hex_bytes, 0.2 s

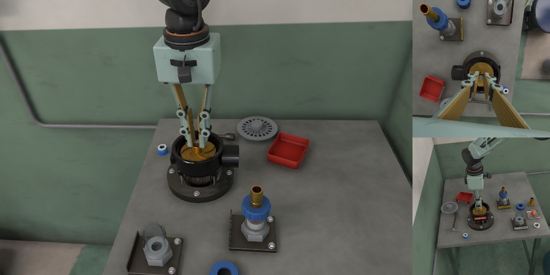R -52 487 635, 0 100 0, -98 0 21, 16. Camera 1426, -4 61 79, 100 6 0

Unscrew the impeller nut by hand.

800800800800800800FFF
